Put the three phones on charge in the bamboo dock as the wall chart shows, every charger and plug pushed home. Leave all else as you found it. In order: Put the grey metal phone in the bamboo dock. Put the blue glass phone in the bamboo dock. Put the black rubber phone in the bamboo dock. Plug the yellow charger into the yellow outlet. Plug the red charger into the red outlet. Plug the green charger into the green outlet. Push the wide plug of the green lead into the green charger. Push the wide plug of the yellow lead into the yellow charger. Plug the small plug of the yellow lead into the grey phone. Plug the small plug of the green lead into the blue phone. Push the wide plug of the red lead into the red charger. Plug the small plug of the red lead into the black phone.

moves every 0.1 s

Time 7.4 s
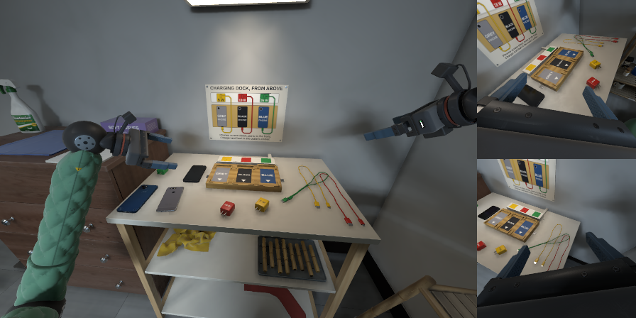C527 R600531367476552582588475541110e686588266 L447556381576541550536538415110e363641306 E503526

R499498499 L499499499
L499498499
R499495499e498499503 L499495499e502498500
R499492499e499495503 L499492499e502494500
R499488498e499492502 L499489499e501491499
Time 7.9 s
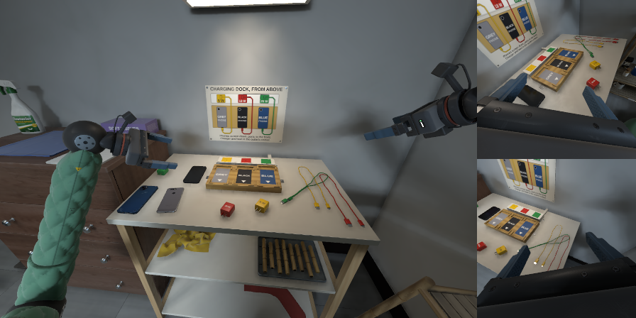C527 R600532367476552582588475541110e686588266 L447556381576541550536538415110e363641306 E503526

R499486498e499489503 L499486499e501488500
R499482499e498486503 L499482499e501485500
R499479499e498482503 L499480499e502482500
R499476499e498480504 L499477499e501479500
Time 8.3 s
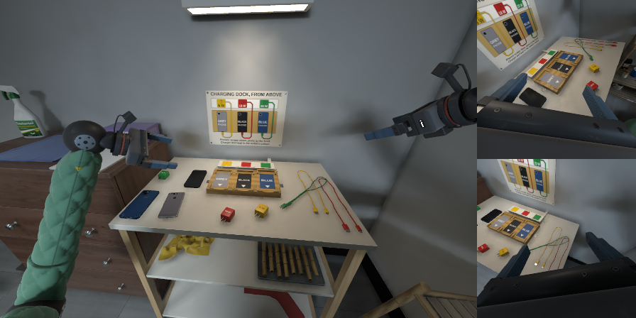C527 R600531367476552582588475541110e686588266 L447556381576541550536538415110e363641306 E503526

R499474498e498479505 L499475498e501478502
R499470499e498478508 L498471498e500475505
R499474499e498479506 L498474499e501477503
R498476499e498480504 L499476500e502479501
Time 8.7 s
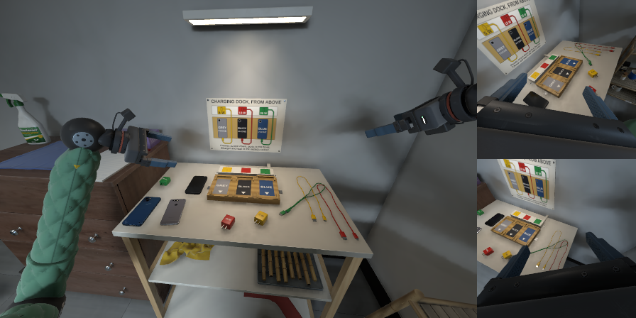C527 R600530367476552582588475541110e686586267 L446554381576541550536538415110e363638307 E503526

R498477498e498481502 L499478499e502480500
R499477498e498481503 L499478498e501480500
R499478499e498482503 L499478499e501480500
R499477499e498481503 L499478499e502480501
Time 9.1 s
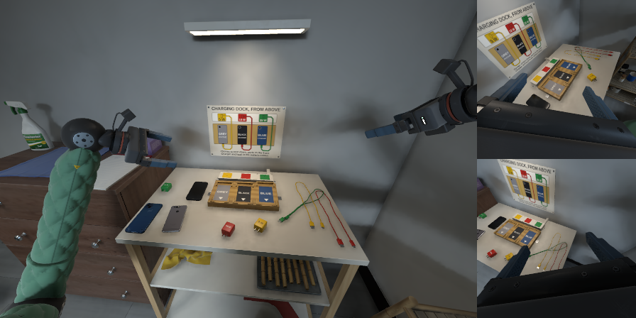C527 R600530367476552582588475541110e686587267 L447554381576541550536538415110e363640307 E503526

R499476499e498480504 L499477499e502480501
R499477498e498481503 L499478499e502480500
R499477498e498481503 L499477499e502479500
R499476499e498480504 L498476499e501478501
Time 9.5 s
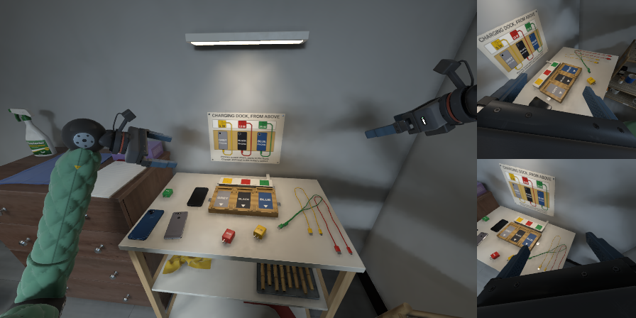C527 R600530367476552582588475541110e686587267 L447554381576541550536538415110e363640307 E503526

R499476499e498480504 L498477498e501479501
R498478499e498481504 L499478499e502481500
R498477498e498481504 L499477499e502480501
R499477498e498481504 L499477499e502479501
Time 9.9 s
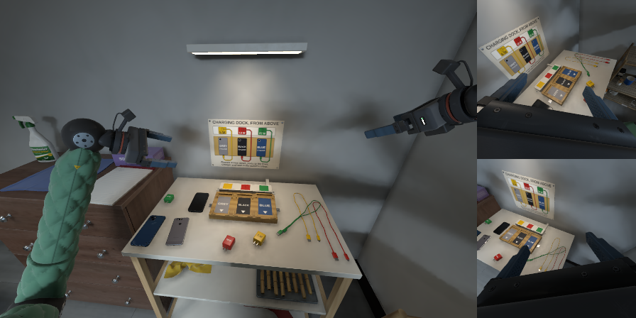C527 R600530367476552582588475541110e686587267 L447554381576541550536538415110e363640307 E503526

R499476498e498480504 L499476499e501479501
R499477499e498481504 L499478498e502480500
R499475499e498480505 L498476499e502479501
R499477499e498481504 L498478499e502480500
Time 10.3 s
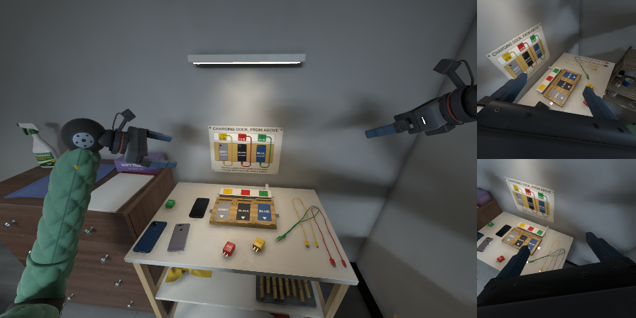C527 R600530367476552582588475541110e686586267 L447554381576541550536538415110e363639307 E503526

R499477498e498481504 L499477499e501479501
R499477498e498481504 L499478498e501480501
R499478498e498482504 L499479498e502481501
R498480499e498483504 L499480499e502482500
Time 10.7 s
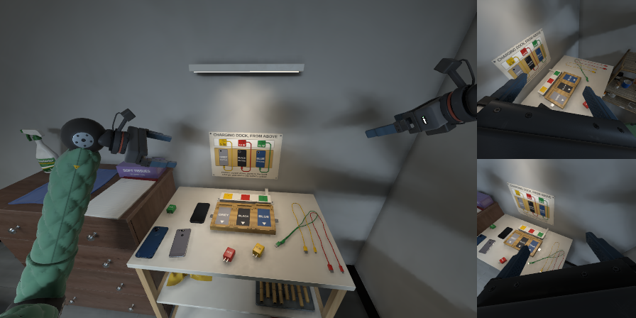C527 R600530367476552582588475541110e686587266 L447554381576541550536538415110e363640306 E503526

R498478499e498482504 L499478499e502480501
R499477499e498481504 L498477499e502479501
R499476498e498481504 L498477499e502479501
R499477498e498481504 L498478499e502480500
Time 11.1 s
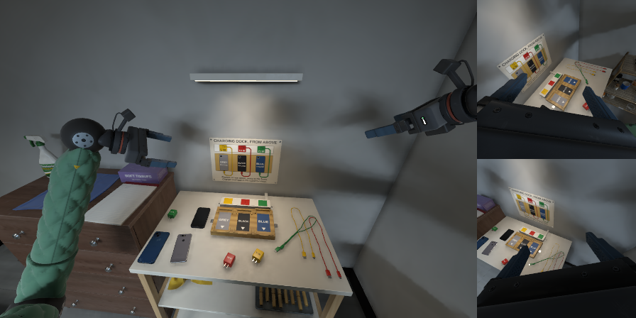C527 R600530367476552582588475541110e686587266 L447554381576541550536538415110e363640306 E503526

R499477498e498481505 L499477498e502480501
R499478499e498482504 L499478498e502480501
R498476499e498481505 L499477499e502479502
R498477498e498481505 L498478499e502480501
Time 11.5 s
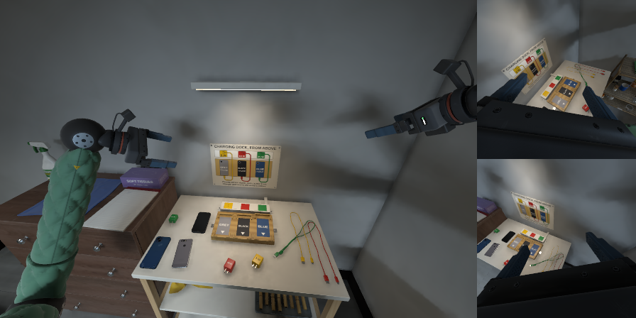C527 R600530367476552582588475541110e686587266 L447554381576541550536538415110e363640306 E503526

R499477498e498482505 L498478499e502480501
R499477498e498482504 L499477498e502479501
R499477498e498481504 L499477498e502479501
R499479498e498482503 L499479498e502481500
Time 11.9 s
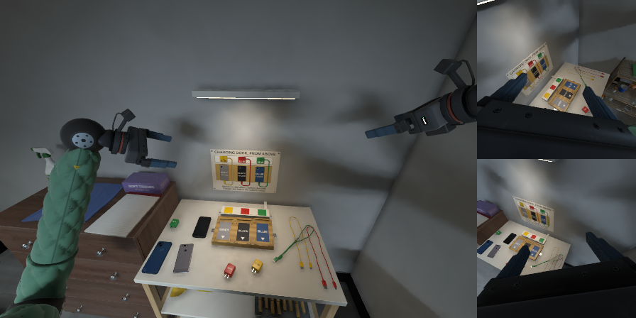C527 R600530367476552582588475541110e686587266 L447554380576541550536538415110e363640306 E503526

R499482499e498484502 L498482499e502483498
R498485499e498486502 L498485499e503486497
R498488499e498490503 L498489499e503490499
R499491498e498495504 L499492499e502494501
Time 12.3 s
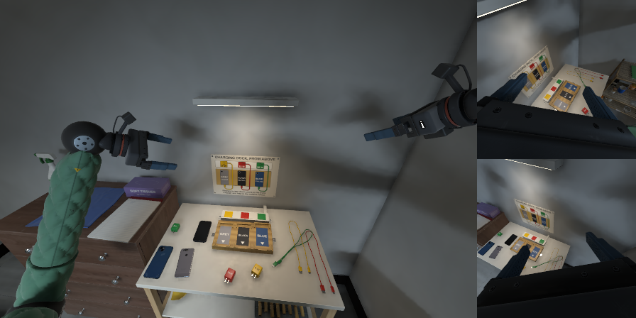C527 R600532367476552582588475541110e686587265 L446556381576541550536538415110e363641305 E503526

Re497500506 L499495499
R499496499
hold
hold
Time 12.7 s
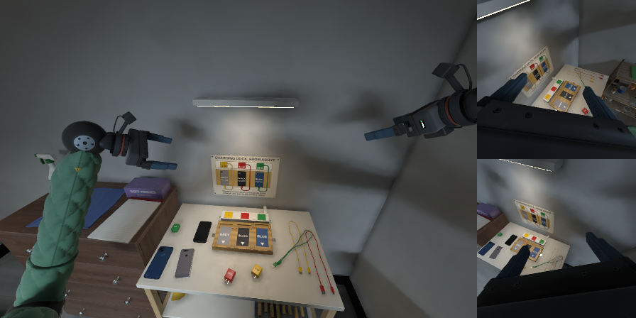C527 R600531367476552582588475541110e686588265 L447556381576541550536538415110e363641305 E503526

hold
hold
B504503499
B511508498
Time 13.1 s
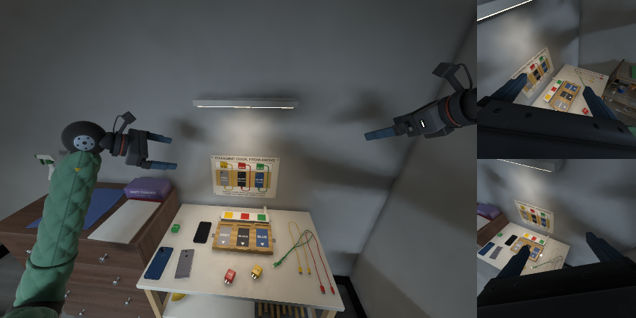C526 R600531367476551582588475541110e686588266 L446555381576541550536538415110e363641305 E503526

R497499501 B518513497
B524518496
B529521495
B533524494
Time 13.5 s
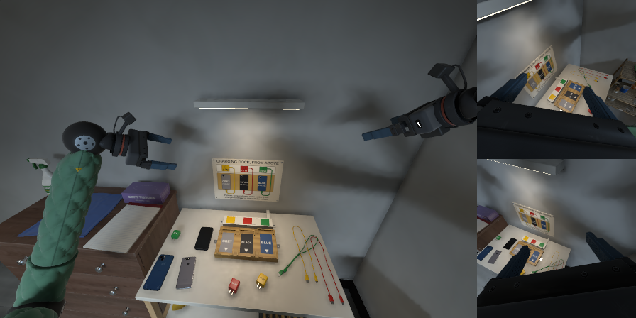C526 R599532368476552582588475541110e685588267 L446556382576541550536538415110e362641305 E503526

B535526494
B535526494
B532523494
B530521495
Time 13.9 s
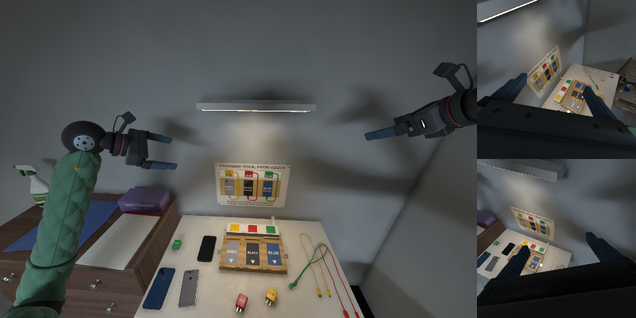C527 R600531366476552582588475541110e687588263 L447556380576541550536538415110e364641302 E503526

B525518496
B518514497
B512509498
hold
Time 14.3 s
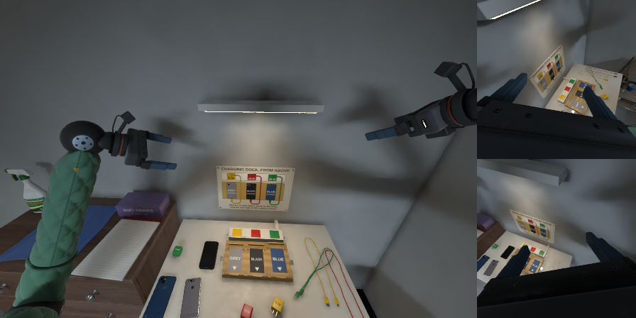C527 R600531366477552582588475541110e687588263 L447556380576541550536538415110e364641303 E503526

hold
hold
hold
hold
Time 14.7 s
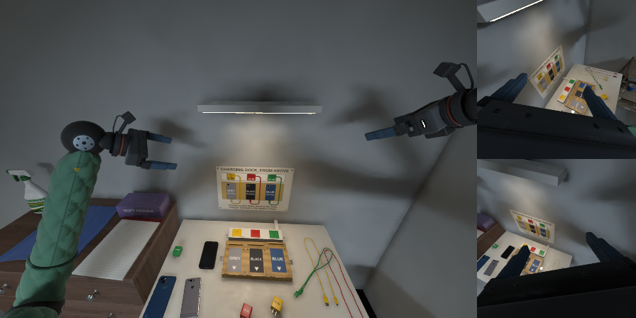C526 R600531367476551582588475541110e686588265 L447556381576541550536538415110e362641306 E503526

hold
hold
hold
hold
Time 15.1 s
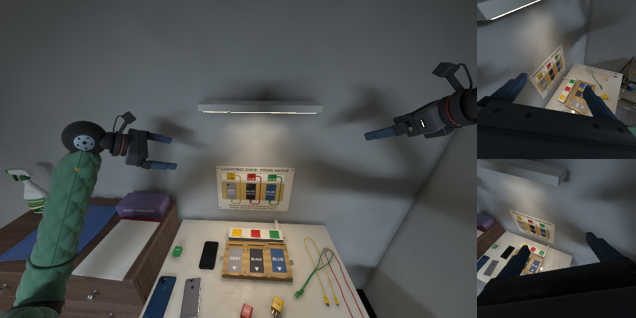C527 R600531366476552582588475541110e686588265 L447556381576541550536538415110e363641304 E503526

hold
E498504
E492523
E481552
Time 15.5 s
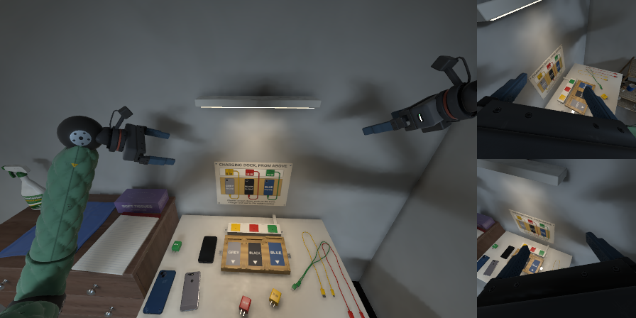C529 R598530369475552582587475542110e685587269 L444555380575541551537538415110e361640303 E502529

E472577
E469585
E475570
L499499498
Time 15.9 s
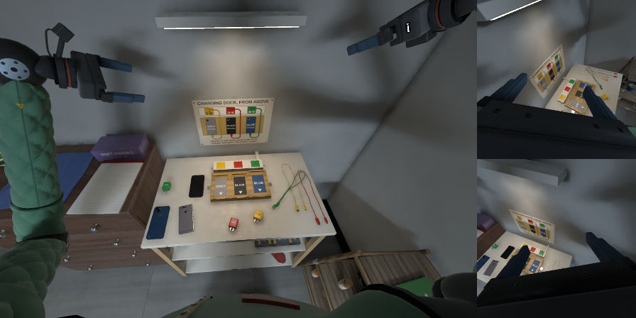C546 R581524382466552579582475552110e680581293 L427549377569541559546538420110e354634291 E495546

hold
hold
hold
hold
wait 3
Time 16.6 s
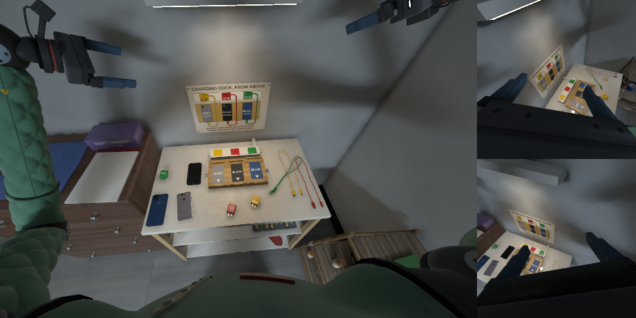C550 R578523386464552578581475554110e678580298 L424548376568541561548538421110e353633289 E494550

L500502499499499500500
L502508502496498500500
L505515504493496500500e499500499
L508522506491494500500e496499496
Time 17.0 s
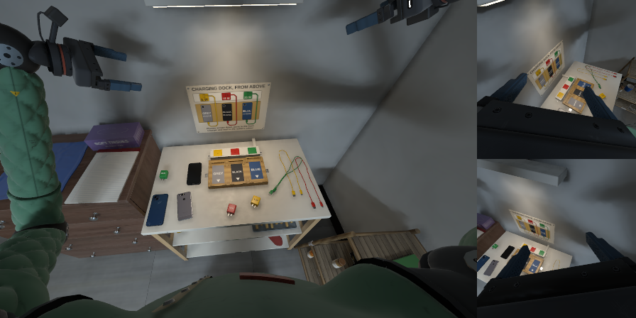C550 R578523386464552578581475554110e678580298 L426553378565546561552532421110e352633288 E494550

L511530507489492500500e495499494
L512538508486490500500e495500494
L513545507485488500500e494499493
L514552506484486500500e493499491
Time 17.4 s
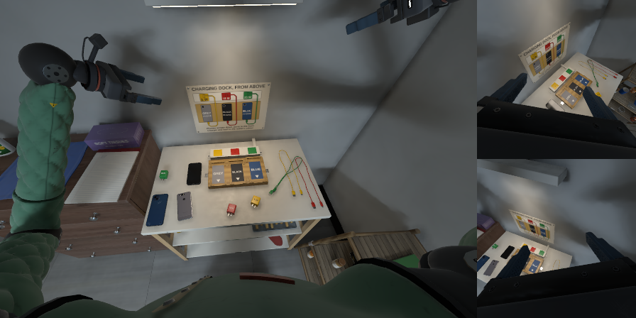C550 R578523386464552578581475554110e678579298 L432570382555558559564516425110e349632285 E494550

L514558504483484500500e492498490
L513563501482483500500e492497489
L511568496483481501500e491497488
L509572492484480502500e490497487
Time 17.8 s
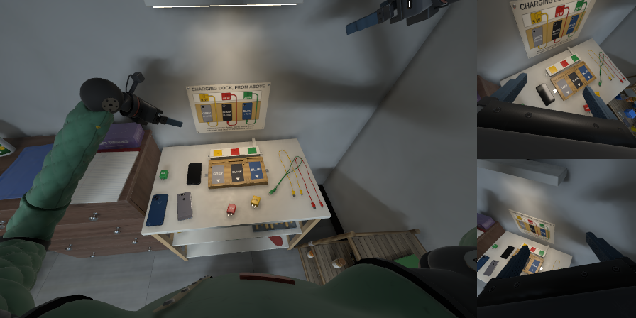C550 R578523386464552578581475554110e678580298 L437595383542572556580501440110e345631279 E494550

L508572487485479502500e491497488
L506572482487479502500e491496487
L503574477488479503500e491497486
L500571473490479503500e491497487
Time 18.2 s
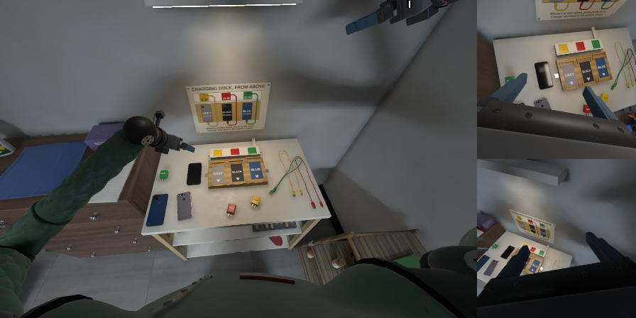C550 R578523386464552578581475554110e678580298 L440631375520585549596494471110e340629272 E494550

L498567470492479503500e491496487
L497564466493480502500e491496487
L495558465494482502500e492496488
L494554464496484502500e493496488
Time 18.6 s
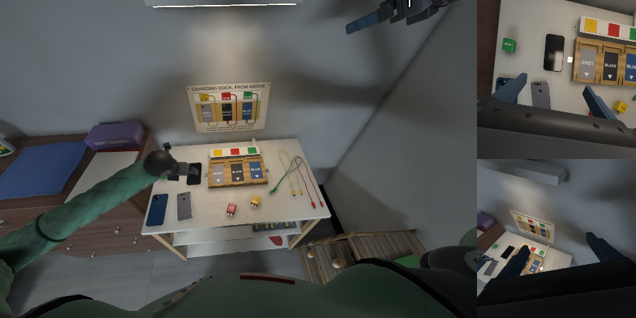C550 R578523386464552578581475554110e678579299 L439655363505589545600496497110e336627265 E494550

L493547465497485502500e493495489
L493541466498487502500e494496491
L493535468499489502500e495497492
L494528472499491501500e496498493
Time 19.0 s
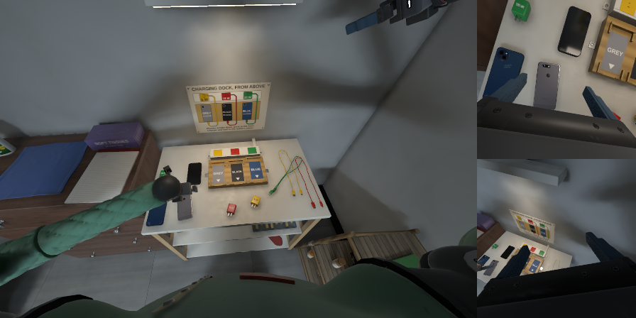C550 R578523386464552578581475554110e678580299 L437673349493590543599499517110e333625260 E494550

L495522477499492501500e497499495
L496515483500495500500e498498498
L497509488500497500500e499499499
L498503494e501500501
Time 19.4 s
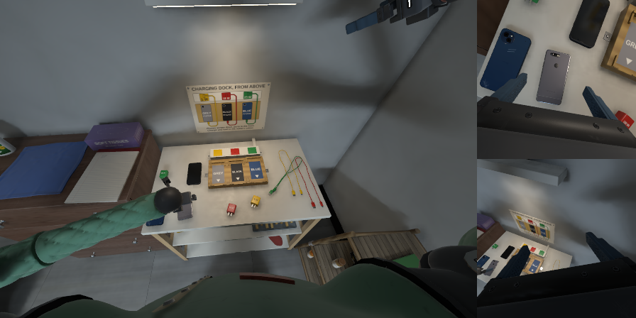C550 R578523386464552578581475554110e678580299 L435681341489590541597500526110e331624257 E494550

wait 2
L499499499
hold
R498499498
R498501499
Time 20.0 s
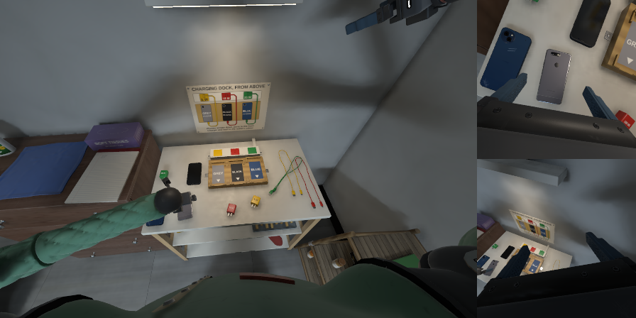C550 R578523386464552578581475554110e678580299 L435681341489590541597500526110e331624257 E494550

R499505501499501500500
R499510503498501500500
R498515504498501500500
R498520505497501500500
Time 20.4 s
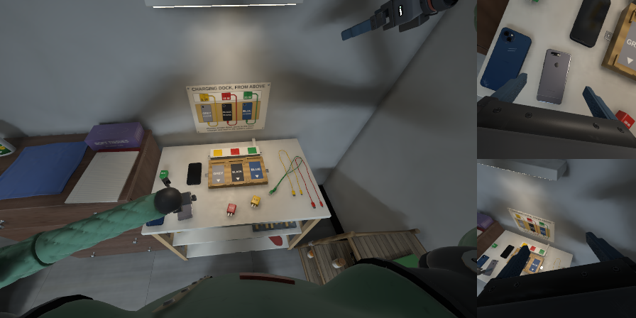C550 R577527387465553577581476553110e678581298 L435681341489590541597500526110e331624257 E494550

R498525506496502501500
R498529507496503501500
R498535507495503500500
R498539506494503500500
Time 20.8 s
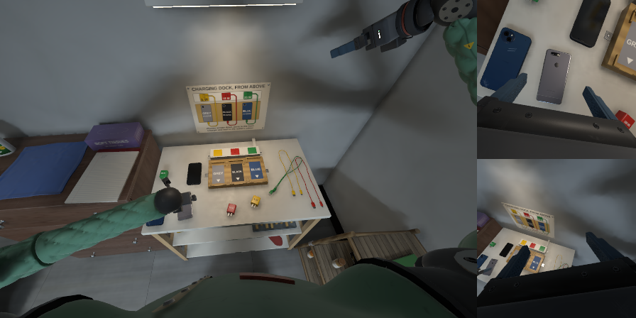C550 R577541391467558575583481552110e678586295 L435681341489590541597500526110e331624257 E494550

R498543506494503500500
R498547505494503500500
R498549503494503500500
R498552501493504500500
